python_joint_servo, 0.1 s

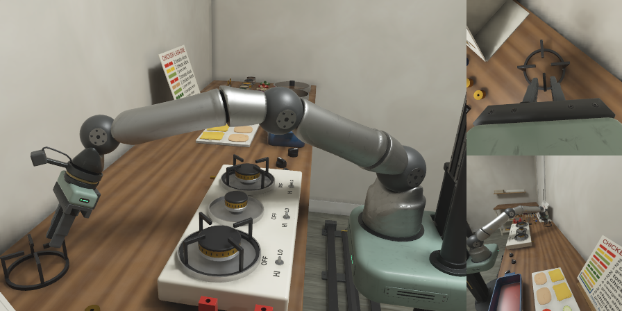R joints -29 57 -8 44 19 52 -26, 747 389 65, 36 35 -87, 70 -71 0, 24. Torso joints 420. Base. Camera 277 986 518, 17 -91 -38, -98 -19 1
arm.servo_j([-0.511, 0.996, -0.136, 0.759, 0.337, 0.905, -0.454])
arm.gripper.move(0.024)
torso.move(0.420)
base.move(0.000, 0.000, 0.000)

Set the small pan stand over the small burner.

arm.servo_j([-0.511, 1.000, -0.133, 0.776, 0.338, 0.885, -0.458])
